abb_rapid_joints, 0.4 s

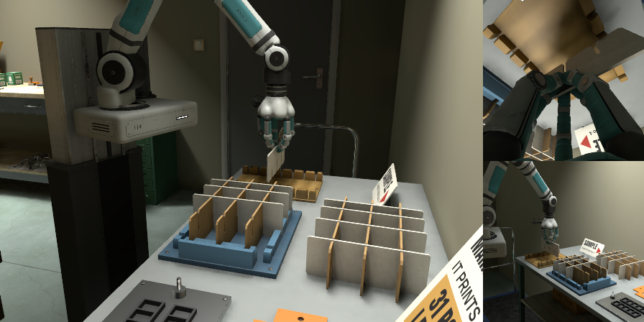R joints -27 20 120 0 41 10, 463 204 119, 0 0 -100, 96 28 0, 11, tips 0 -9 147, 10 -3 149, 9 13 146, -8 13 146, -10 -3 148. Torso joints 724. Base. Camera 1022 -809 416, -53 80 -28, 83 56 0
MoveAbsJ [-26.7,19.6,119.6,-0.1,40.6,10.3], vmax, fine, tool0;
g_MoveTo 11.1;
Set_thumb [0.0,-9.2,146.7];
Set_index [10.0,-3.1,148.6];
Set_middle [9.0,13.2,145.9];
Set_ring [-8.4,12.9,146.4];
Set_little [-10.5,-3.4,148.0];
Set_torso [723.7];
Set_base [0.0,0.0,0.0];

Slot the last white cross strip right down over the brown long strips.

MoveAbsJ [-26.8,14.2,118.1,-0.1,47.7,10.4], vmax, fine, tool0;
g_MoveTo 0.0;
Set_thumb [0.0,-5.3,144.7];
Set_index [2.5,-0.1,143.7];
Set_middle [7.0,9.4,144.4];
Set_ring [-6.1,8.2,144.2];
Set_little [-4.5,-0.4,144.0];
